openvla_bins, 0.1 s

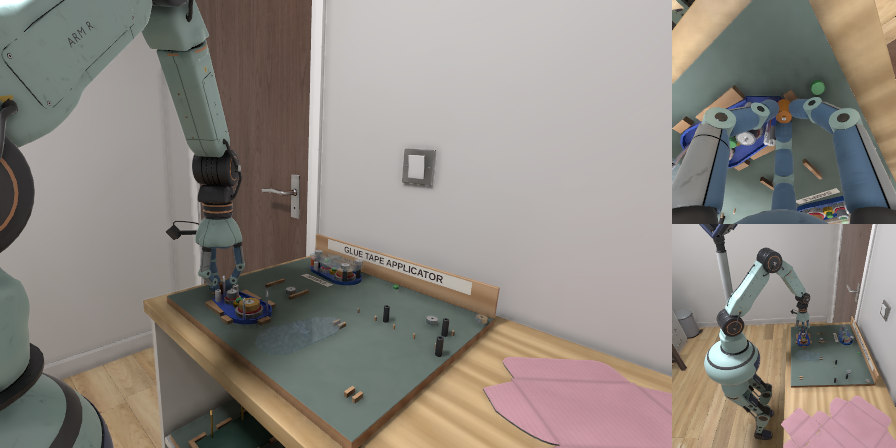R -253 130 779, -5 97 22, 34 -19 92, 11, tips 0 -14 146, 13 7 146, -11 6 147. Base. Camera 357, 4 -97 -23

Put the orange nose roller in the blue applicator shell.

128 128 128 128 128 128 32 128 126 128 130 129 128 126 129 128 128 128 128
